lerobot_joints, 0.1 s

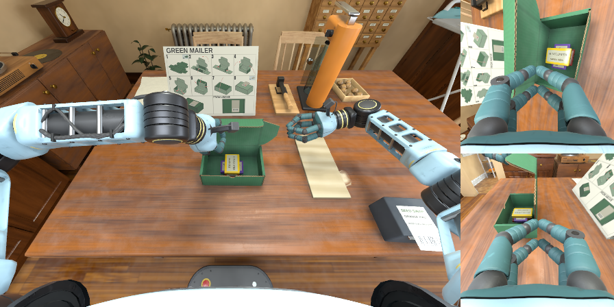R joints 62 50 -67 60 145 -80 -5, 553 -212 145, 0 94 -34, 100 0 0, 0, tips 19 -5 131, 19 9 130, -19 8 131, -19 -5 130. L joints 93 43 -86 130 61 -76 91, 455 39 208, 55 -27 -79, -83 -7 -56, 0, tips 19 4 130, 19 -9 131, -19 -6 130, -19 7 131. Torso joints 624. Base. Head 0 52. Camera 129 -1 557, 62 0 -79, 0 -100 0
{"right_j1.pos": 62.0, "right_j2.pos": 50.1, "right_j3.pos": -66.6, "right_j4.pos": 59.9, "right_j5.pos": 145.0, "right_j6.pos": -80.4, "right_j7.pos": -4.7, "right_grip.pos": 0, "right_thumb_x.pos": 18.6, "right_thumb_y.pos": -4.6, "right_thumb_z.pos": 130.5, "right_index_x.pos": 18.6, "right_index_y.pos": 8.7, "right_index_z.pos": 130.4, "right_middle_x.pos": -18.6, "right_middle_y.pos": 8.3, "right_middle_z.pos": 130.6, "right_ring_x.pos": -18.6, "right_ring_y.pos": -5.0, "right_ring_z.pos": 130.4, "left_j1.pos": 92.8, "left_j2.pos": 42.7, "left_j3.pos": -86.3, "left_j4.pos": 130.4, "left_j5.pos": 60.8, "left_j6.pos": -75.6, "left_j7.pos": 90.7, "left_grip.pos": 0, "left_thumb_x.pos": 18.5, "left_thumb_y.pos": 4.3, "left_thumb_z.pos": 130.3, "left_index_x.pos": 18.6, "left_index_y.pos": -8.5, "left_index_z.pos": 131.0, "left_middle_x.pos": -18.6, "left_middle_y.pos": -5.9, "left_middle_z.pos": 130.2, "left_ring_x.pos": -18.6, "left_ring_y.pos": 7.2, "left_ring_z.pos": 130.5, "t1.pos": 623.7, "forward.pos": 0.0, "left.pos": 0.0, "turn_left.pos": 0.0, "pan.pos": 0.1, "tilt.pos": 51.7}

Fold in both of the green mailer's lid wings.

{"right_j1.pos": 62.0, "right_j2.pos": 50.1, "right_j3.pos": -66.6, "right_j4.pos": 59.9, "right_j5.pos": 145.0, "right_j6.pos": -80.4, "right_j7.pos": -4.7, "right_grip.pos": 0, "right_thumb_x.pos": 18.6, "right_thumb_y.pos": -2.7, "right_thumb_z.pos": 129.7, "right_index_x.pos": 18.6, "right_index_y.pos": 5.1, "right_index_z.pos": 128.5, "right_middle_x.pos": -18.6, "right_middle_y.pos": 5.1, "right_middle_z.pos": 129.5, "right_ring_x.pos": -18.6, "right_ring_y.pos": -1.7, "right_ring_z.pos": 128.8, "left_j1.pos": 88.1, "left_j2.pos": 60.5, "left_j3.pos": -81.2, "left_j4.pos": 131.4, "left_j5.pos": 75.4, "left_j6.pos": -61.4, "left_j7.pos": 74.0, "left_grip.pos": 0, "left_thumb_x.pos": 18.5, "left_thumb_y.pos": 1.9, "left_thumb_z.pos": 129.3, "left_index_x.pos": 18.6, "left_index_y.pos": -4.2, "left_index_z.pos": 129.1, "left_middle_x.pos": -18.6, "left_middle_y.pos": -2.2, "left_middle_z.pos": 128.5, "left_ring_x.pos": -18.6, "left_ring_y.pos": 3.8, "left_ring_z.pos": 129.3, "t1.pos": 623.7, "forward.pos": 0.0, "left.pos": -0.1, "turn_left.pos": 0.0, "pan.pos": 0.1, "tilt.pos": 51.7}
